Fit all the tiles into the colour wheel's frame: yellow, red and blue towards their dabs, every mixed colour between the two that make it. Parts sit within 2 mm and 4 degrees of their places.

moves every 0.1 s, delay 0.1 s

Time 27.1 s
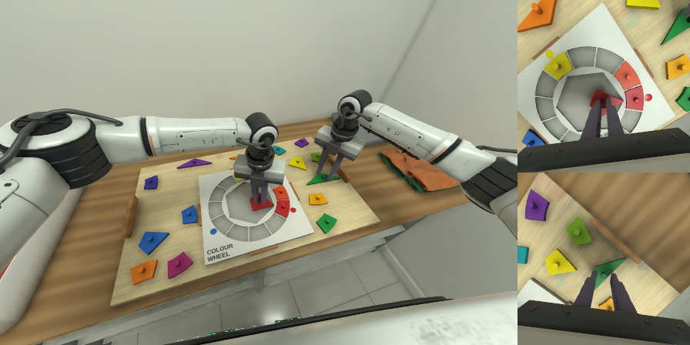C547 R558620355500600500575500434032e603557294 L500620327500600500598500480012e434537294

R500507500 L500504500
hold
L500501500
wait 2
R500500500500500500468 L500501500500501500520
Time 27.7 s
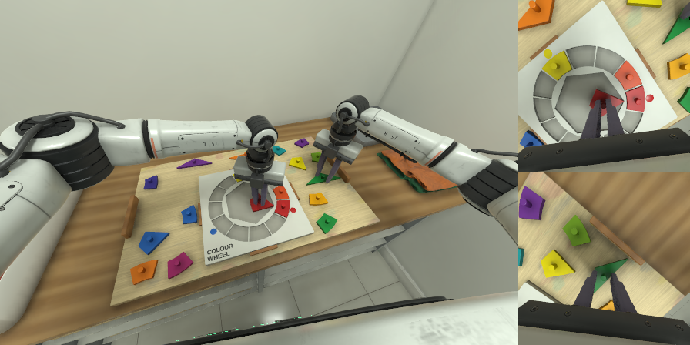C547 R558622355500600500574500433032e603558294 L500621327500600500598500480012e434538294

hold
hold
hold
hold
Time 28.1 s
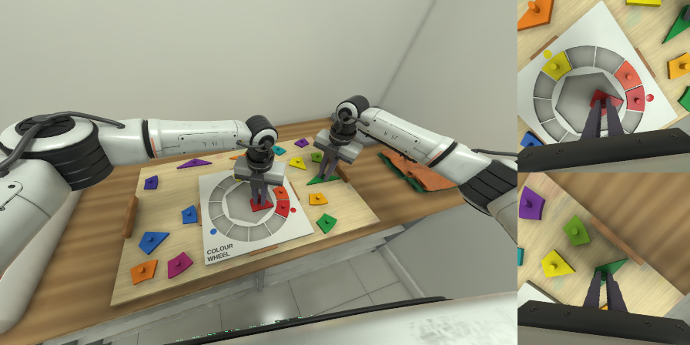C547 R558622354500600500574500433012e603558294 L500621327500600500598500480026e434538294

hold
R500497500 L500497500
R500491500 L500493500
R497484499500498500500 L498488498
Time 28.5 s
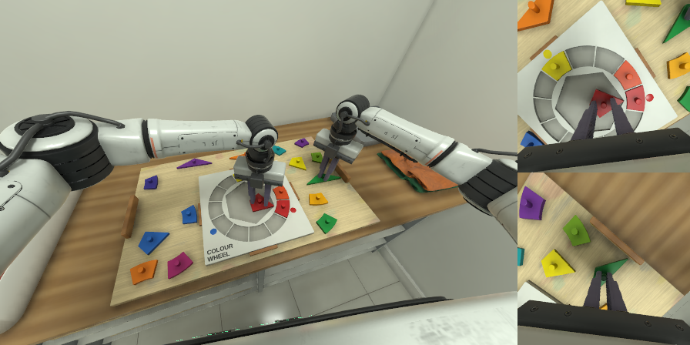C547 R558620354500600500574500433012e603557294 L500620327500600500598500479032e434537294

R491478498500496500500 L495483495500499500500
R480477495500493500500 L489482491
R468481492500488500500 L483486485498499500500
R458489489500484499500 L477492480
